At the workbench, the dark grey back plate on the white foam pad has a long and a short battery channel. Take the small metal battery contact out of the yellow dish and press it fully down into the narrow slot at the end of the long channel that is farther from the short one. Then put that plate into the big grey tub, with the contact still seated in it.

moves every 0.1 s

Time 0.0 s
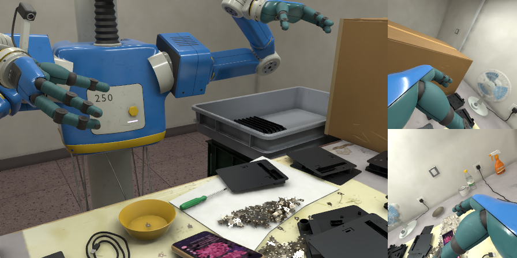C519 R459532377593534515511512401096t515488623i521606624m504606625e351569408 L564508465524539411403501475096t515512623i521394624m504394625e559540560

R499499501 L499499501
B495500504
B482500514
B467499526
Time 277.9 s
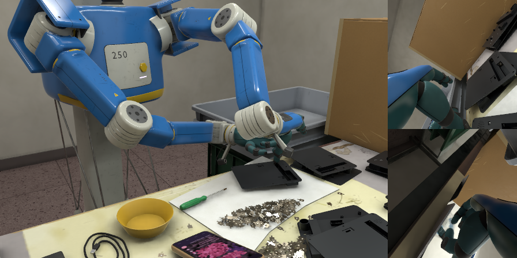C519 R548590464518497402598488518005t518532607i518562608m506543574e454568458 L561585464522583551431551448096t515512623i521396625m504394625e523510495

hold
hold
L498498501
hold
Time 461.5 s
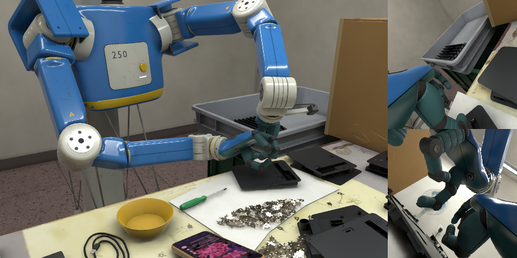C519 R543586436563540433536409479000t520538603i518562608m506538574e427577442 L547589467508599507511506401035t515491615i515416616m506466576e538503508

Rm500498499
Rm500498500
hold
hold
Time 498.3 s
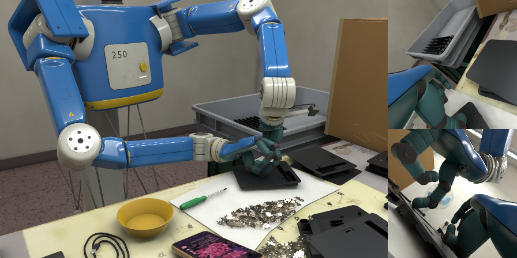C519 R544590435561549438540413471000t520539603i518562608m506534576e427577442 L550595465509599490506490401034t515490615i515416616m506466576e542501512

hold
hold
hold
hold
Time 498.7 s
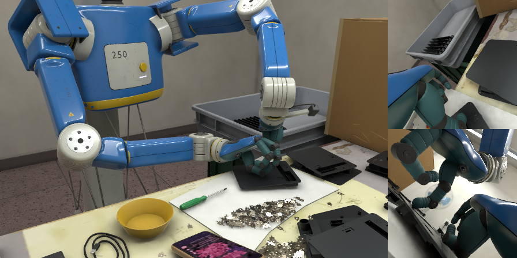C519 R544590435561549438540413471000t520539603i518562608m506534576e427577442 L550595465509599490506490401034t515490615i515416616m506466576e542501512

hold
hold
hold
hold
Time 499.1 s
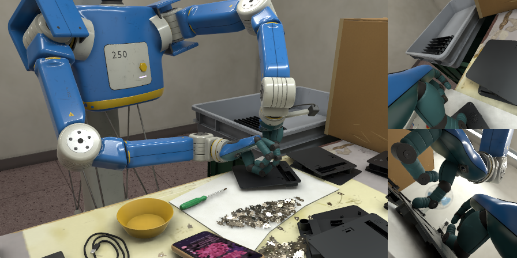C519 R544590435562549438540413471000t520539603i518562608m506534576e427577442 L550595465509599490506490401034t515490615i515416616m506466576e542501512

hold
hold
hold
hold
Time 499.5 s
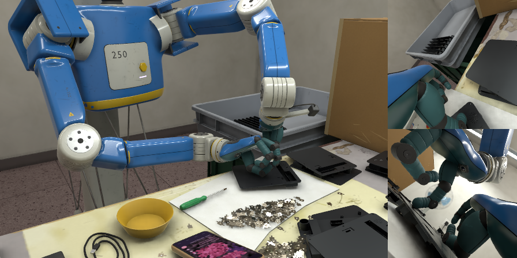C519 R544590435561549438540413471000t520539603i518562608m506534576e427577442 L550595465509599490506490401034t515490615i515416616m506466576e542501512

L499497500503500500500
L499496500506500500500
L499495500507499500500
L499495500507499500500
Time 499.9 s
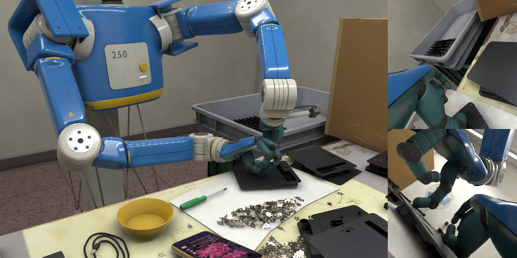C519 R544590435561549438540413471000t520539603i518562608m506534576e427577442 L550594465509600497506496400034t515490615i515416616m506466576e540503510

L499495500508499501500
L499496500508499501500
L499497500507499500500
L499497499507500500500
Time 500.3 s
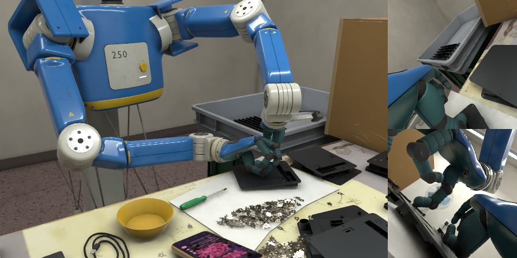C519 R544590435561549438540413471000t520539603i518562608m506534576e427577442 L550593465508599508507507401034t515490615i515416616m506466576e536507506

L499498499507500501500
L499499500507500501500
L499499500
hold
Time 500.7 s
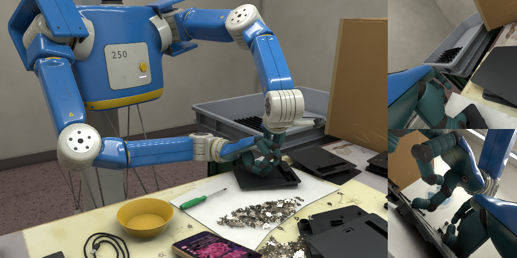C519 R544590435561549438540413471000t520539603i518562608m506534576e427577442 L550593465507598516507516402034t515490615i515416616m506466576e533511502

R499499501500500500500
hold
hold
hold
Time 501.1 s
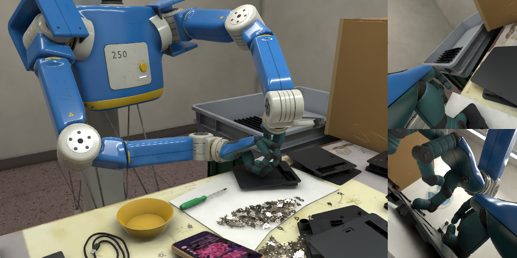C519 R544590435561549438540413471000t520539603i518562608m506534576e427577442 L550593465507598516507516402034t515490615i515416616m506466576e533511502

hold
hold
hold
hold
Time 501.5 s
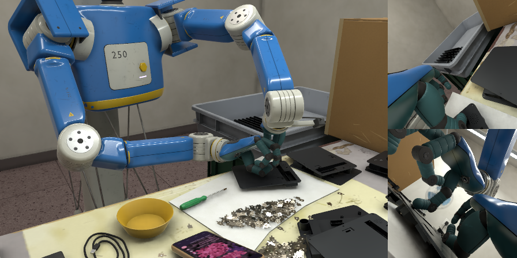C519 R544590435561549438540413471000t520539603i518562608m506534576e427577442 L550593465507598516507516402034t515490615i515416616m506466576e533511502

hold
hold
hold
hold
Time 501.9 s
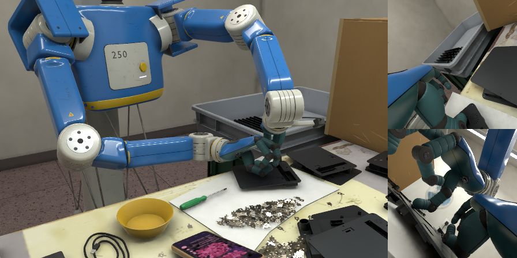C519 R544590435561549438540413471000t520539603i518562608m506534576e427577442 L550593465507598516507516402034t515490615i515416616m506466576e533511502

hold
hold
hold
hold
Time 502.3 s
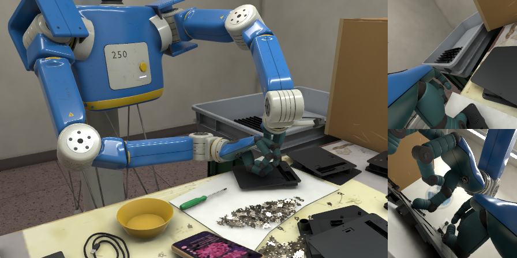C519 R544590435561549438540413471000t520539603i518562608m506534576e427577442 L550593465507598516507516402034t515490615i515416616m506466576e533511502

hold
hold
hold
hold
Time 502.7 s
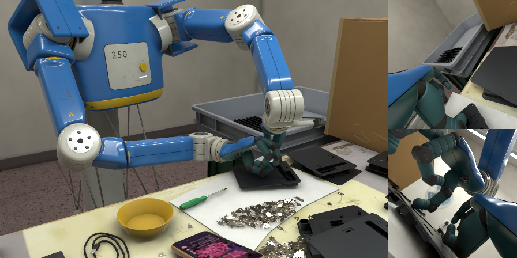C519 R544590435561549438540413471000t520539603i518562608m506534576e427577442 L550593465507598516507516402034t515490615i515416616m506466576e533511502

hold
hold
hold
hold
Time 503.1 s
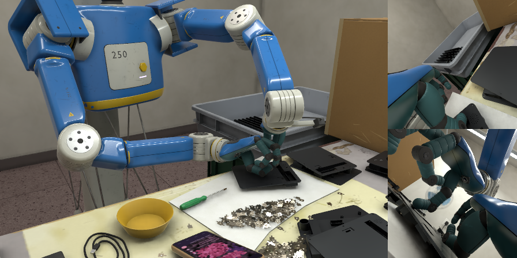C519 R544590435561549438540413471000t520539603i518562608m506534576e427577442 L550593465507598516507516402034t515490615i515416616m506466576e533511502

L500499501
L500500502
hold
L499501501
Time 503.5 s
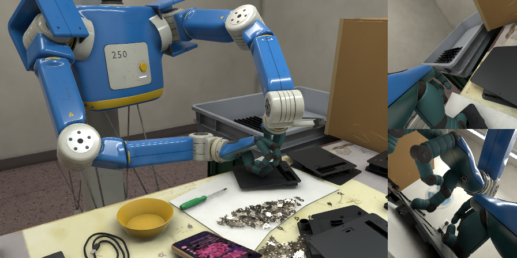C519 R544590435561549438540413471000t520539603i518562608m506534576e427577442 L550593465507598516507516401035t515490615i515416616m506466576e533511502

L499501500
R500499500 L499502500
L500502501501500500500
L500503501
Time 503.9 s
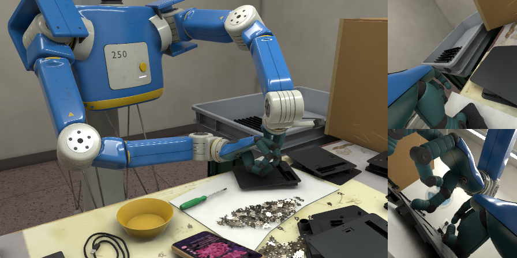C519 R544590435561549438540413471000t520539603i518562608m506534576e427577442 L550593465507598516507515401034t515490614i515416616m506466576e533512502

L500504501
hold
hold
L500503501
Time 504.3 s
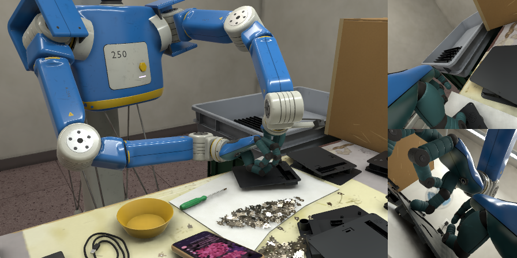C519 R544590436561549438540413471000t520539603i518562608m506534576e427577442 L550593465507598516507516401033t515489614i515416616m506466576e533512502

hold
hold
hold
hold
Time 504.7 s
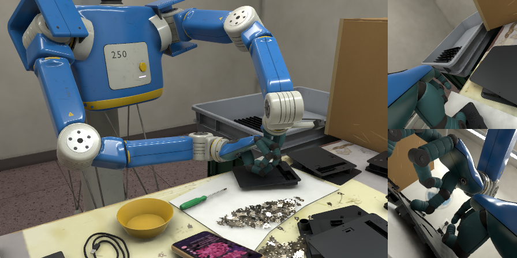C519 R544590436561549438540413471000t520539603i518562608m506534576e427577442 L550593465507598516507515401033t515489614i515416616m506466576e532512502

hold
hold
hold
hold
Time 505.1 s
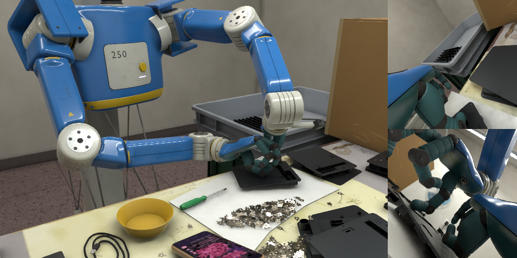C519 R544590436561549438540413471000t520539603i518562608m506534576e427577442 L550593465507598516507515401033t515489614i515416616m506466576e532512502

hold
hold
hold
hold
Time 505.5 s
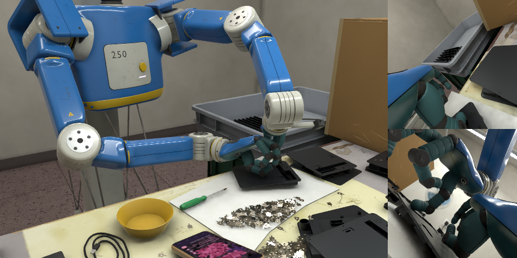C519 R544590436561549438540413471000t520539603i518562608m506534576e427577442 L550593465507598516507515401033t515489614i515416616m506466576e532512502

hold
hold
hold
hold
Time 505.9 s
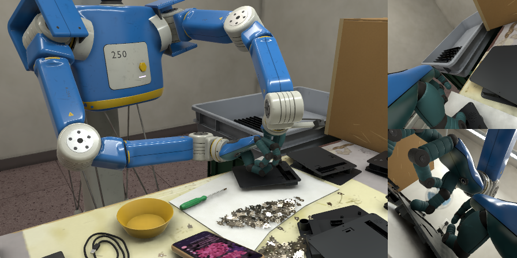C519 R544590436561549438540413471000t520539603i518562608m506534576e427577442 L550593465507598516507515401033t515489614i515416616m506466576e532512502

hold
hold
hold
hold
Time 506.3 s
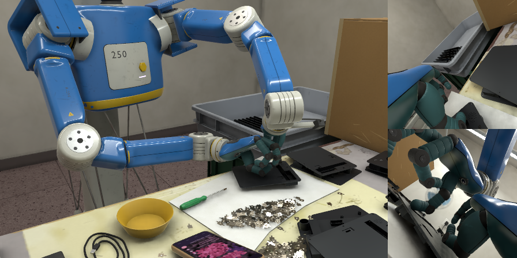C519 R544590436561549438540413471000t520539603i518562608m506534576e427577442 L550593465507598516507515401033t515489614i515416616m506466576e532512502

hold
hold
L500504502
hold
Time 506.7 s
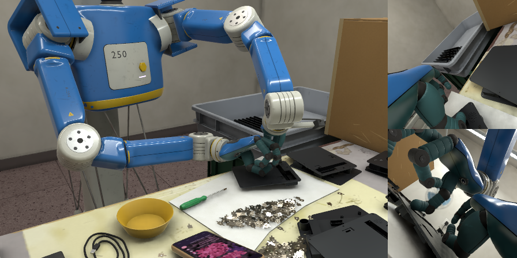C519 R544590436561549438540413471000t520539603i518562608m506534576e427577442 L550594465507598516507515401033t515489614i515416616m506466576e532512502

L500505501
L500505501
L500506501
L500506502
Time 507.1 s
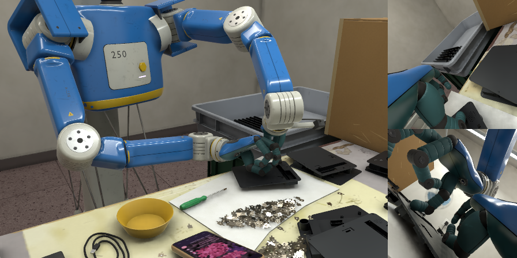C519 R544590436561549438540413471000t520539603i518562608m506534576e427577442 L550594465508598516507515401032t515488613i515416616m506466576e532512502

L500506502
hold
hold
hold
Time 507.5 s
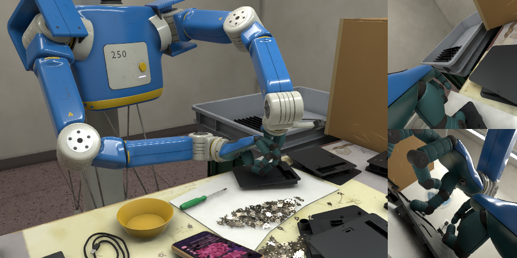C519 R544590436561549438540413471000t521539603i518562608m506534576e427577442 L550594465508599515507515401032t515488613i515416616m506466576e532512502

hold
hold
hold
hold
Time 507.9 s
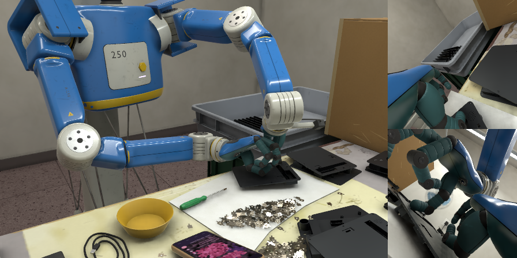C519 R544590436561549438540413471000t521539603i518562608m506534576e427577442 L550594465508599515507515401032t515488613i515416616m506466576e532512502

hold
hold
hold
hold
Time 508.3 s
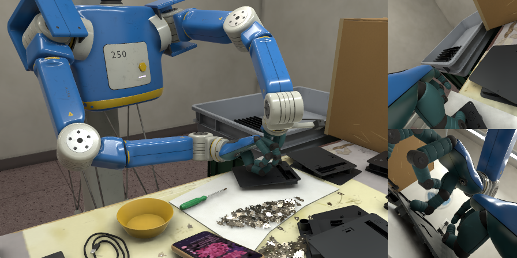C519 R544590436561549438540413471000t521539603i518562608m506534576e427577442 L550594465508599515508515401032t515488613i515416616m506466576e532512502

hold
hold
hold
hold
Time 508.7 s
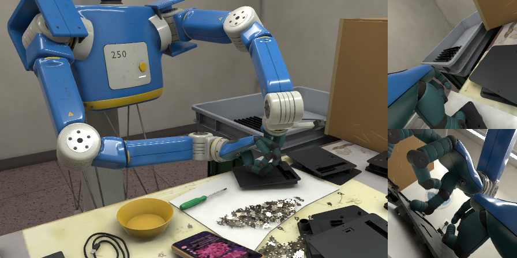C519 R544590436561549438540413471000t521539603i518562608m506534576e427577442 L550594465508599515508515401032t515488613i515416616m506466576e532512502

hold
hold
hold
hold
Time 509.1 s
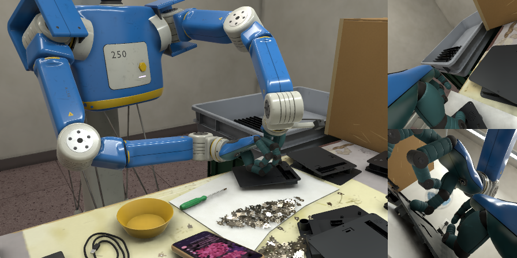C519 R544590436561549438540413471000t521539603i518562608m506534576e427577442 L550594465508599515508515401032t515488613i515416616m506466576e532512502

hold
hold
L499502502
L499499503
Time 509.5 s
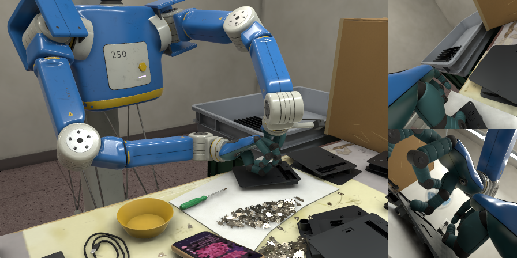C519 R544590436561549438540413471000t520539603i518562608m506534576e427577442 L550594465508599515507515401032t516488613i515416616m506466576e532512502

L499497503
L499494503
R499497501498500499500 L496491503
R499495502496500498500 L494488503
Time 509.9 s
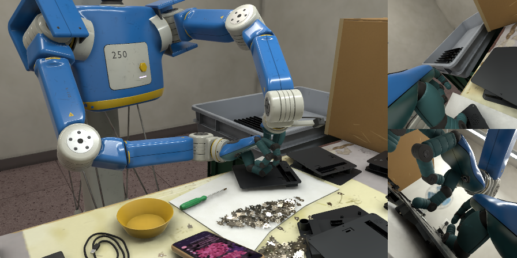C519 R544590435561548438540413471000t520539603i518562608m506534576e427577442 L550592466507598517507516402035t515490615i515416616m506466576e533510502

R498493502495501498500 L493488503
R498493502496501498500 L494488503
R499495502 L496492502
R499497501499500499500
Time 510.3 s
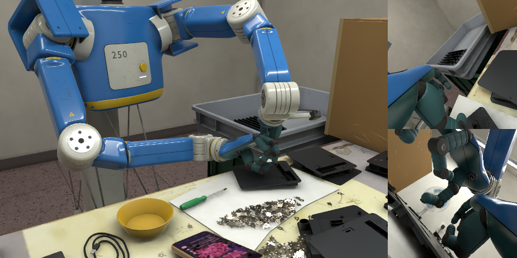C519 R544588436562544435537411476000t520538603i518562608m506534576e427577442 L548588466507598517507516402035t515490615i515416616m506466576e534506503

hold
hold
hold
hold
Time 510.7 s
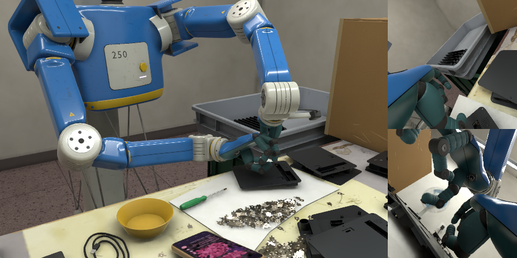C519 R544588436562543435537410476000t520538603i518562608m506534576e427577442 L547588466507598517507516402035t515490615i515416616m506466576e534506503

hold
hold
hold
hold
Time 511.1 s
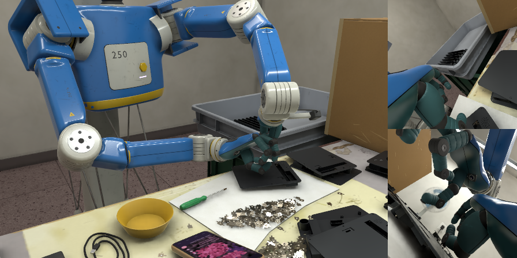C519 R544588436562543435537410476000t520538603i518562608m506534576e427577442 L547588466507598517507516402035t515490615i515416616m506466576e534507503

hold
hold
hold
hold
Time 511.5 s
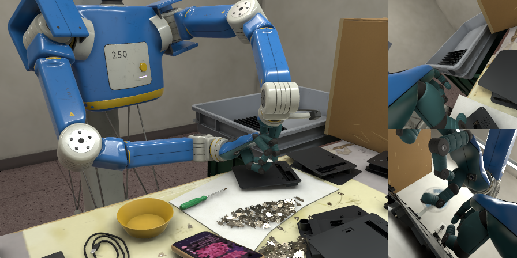C519 R544588436562543435537410476000t520538603i518562608m506534576e427577442 L547588466507598517507516402035t515490615i515416616m506466576e534507503

hold
hold
hold
hold
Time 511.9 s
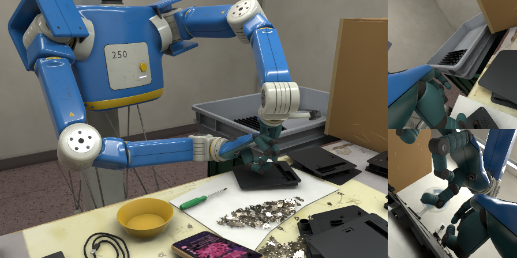C519 R544588436562543435537410476000t520538603i518562608m506534576e427577442 L547588466507598517507516402035t515490615i515416616m506466576e534507503

hold
hold
hold
hold
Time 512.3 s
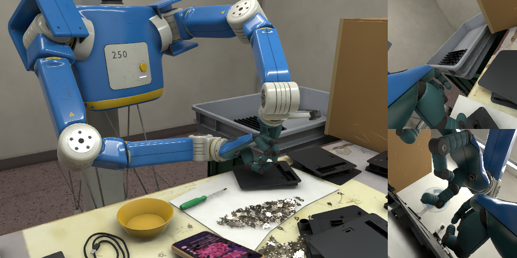C519 R544588436562543435537410476000t520538603i518562608m506534576e427577442 L547588466507598517507516402035t515490615i515416616m506466576e534507503

hold
hold
hold
hold
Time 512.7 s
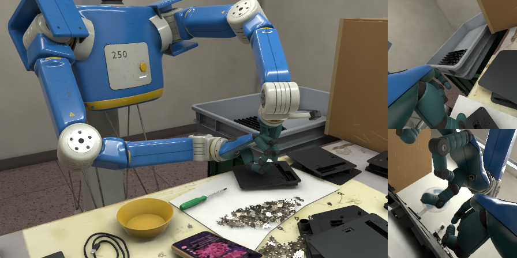C519 R544588436562543435537410476000t520538603i518562608m506534576e427577442 L547588466507598517507516402035t515490615i515416616m506466576e534507503

hold
hold
hold
hold
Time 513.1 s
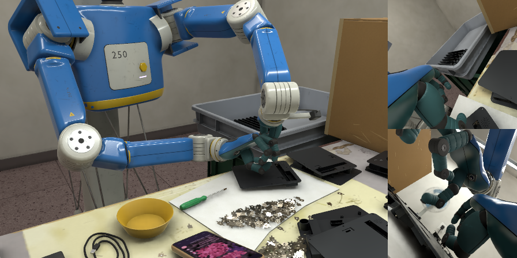C519 R544588436562543435537410476000t520538603i518562608m506534576e427577442 L547588466507598517507516402035t515490615i515416616m506466576e534507503

hold
hold
hold
hold
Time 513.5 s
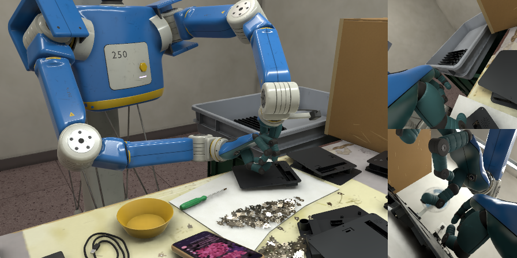C519 R544588436562543435537410476000t520538603i518562608m506534576e427577442 L547588466507598517507516402035t515490615i515416616m506466576e534507503

hold
hold
hold
hold
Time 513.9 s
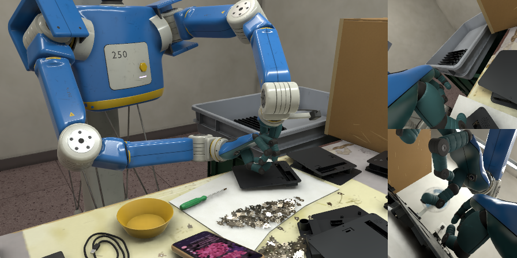C519 R544588436562543435537410476000t520538603i518562608m506534576e427577442 L547588466507598517507516402035t515490615i515416616m506466576e534507503

hold
hold
hold
hold
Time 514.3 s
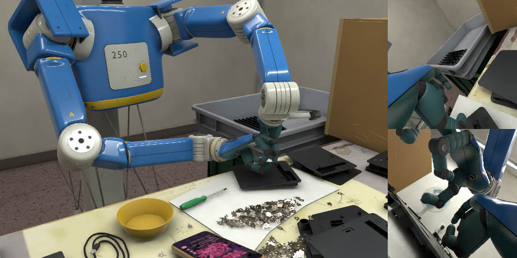C519 R544588436562543435537410476000t520538603i518562608m506534576e427577442 L547588466507598517507516402035t515490615i515416616m506466576e534507503

hold
hold
hold
hold
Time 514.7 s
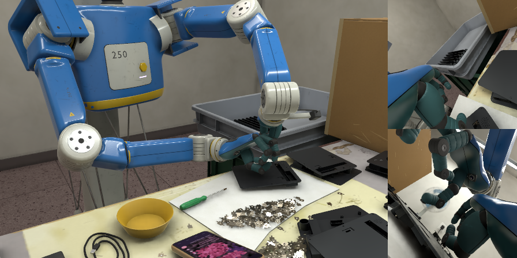C519 R544588436562543435537410476000t520538603i518562608m506534576e427577442 L547588466507598517507516402035t515490615i515416616m506466576e534507503

hold
hold
hold
hold
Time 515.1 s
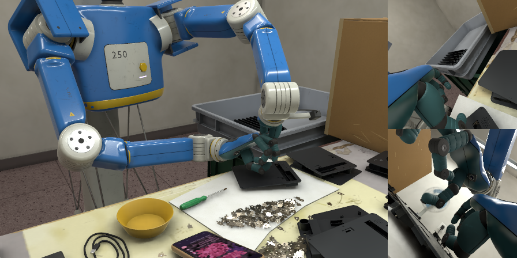C519 R544588436562543435537410476000t520538603i518562608m506534576e427577442 L547588466507598517507516402035t515490615i515416616m506466576e534507503

hold
hold
hold
hold
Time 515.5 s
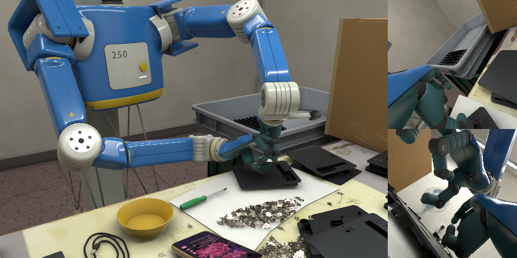C519 R544588436562543435537410476000t520538603i518562608m506534576e427577442 L547588466507598517507516402035t515490615i515416616m506466576e534507503

hold
hold
R500500500501500501500 L501501500
R500502500502500501500 L503504499
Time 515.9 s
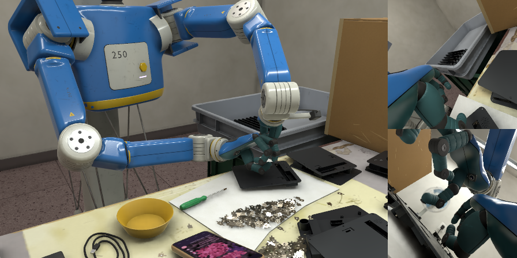C519 R544588436562544435538411475000t520538603i518562608m506534576e427577442 L548588466507598517507516402035t515490615i515416616m506466576e534507503

R500503500503499501500 L505505498501499500500
R500503500503499501500 L505505498
R501503499503500502500 L504505499501500500500
R501503500503500502500 L502504500
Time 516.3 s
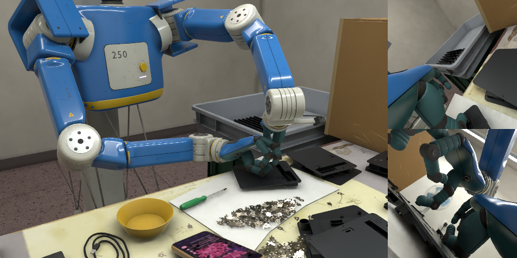C519 R544590435561548437539412472000t520538603i518562608m506534576e427577442 L550591465507598518508518402035t515490615i515416616m506466576e532511502

L501503501
R499501500501500500500 L500502500
L500501500
hold
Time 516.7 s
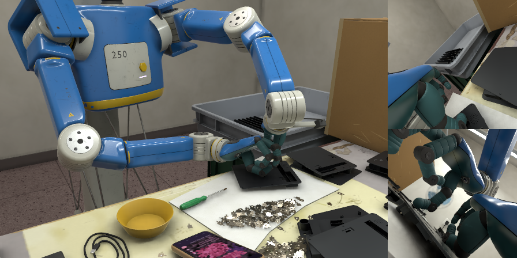C519 R544590435561550438540413470000t520540602i518562608m506534576e426578443 L550592465507598518508518402035t515490615i515416616m506466576e532512501

hold
hold
hold
hold
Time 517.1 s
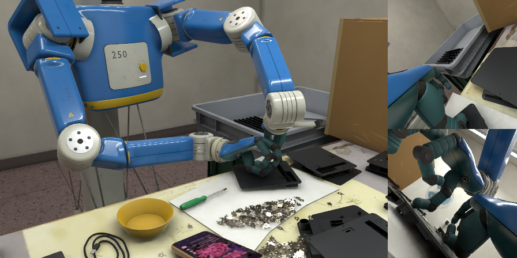C519 R544590435561550438540413470000t520540602i518562608m506534576e426578443 L550592465507598518508518402035t515490615i515416616m506466576e532512501

hold
hold
hold
hold
